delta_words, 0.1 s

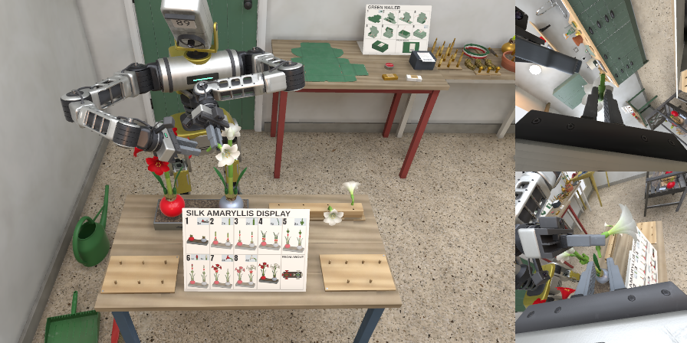R -163 755 901, 74 54 40, 40 13 -91, 22. L -100 760 925, 25 28 -93, 68 63 38, 12. Base. Camera 1254, 2 68 73, 100 -3 0

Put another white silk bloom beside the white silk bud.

R right 14 down 10 away 9 cw 1 L right 0 close 11 B500500500
